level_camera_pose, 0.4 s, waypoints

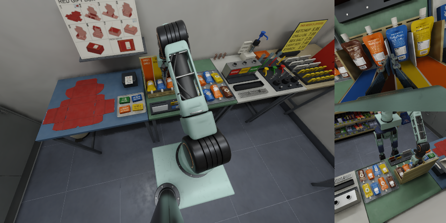R -21 647 695, 0 100 0, -98 0 -21, 3. Base. Camera 757, 0 87 50, 100 0 0
R495662424500600500402500479003 B500500500

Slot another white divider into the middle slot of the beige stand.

R495664424500600500402500479000
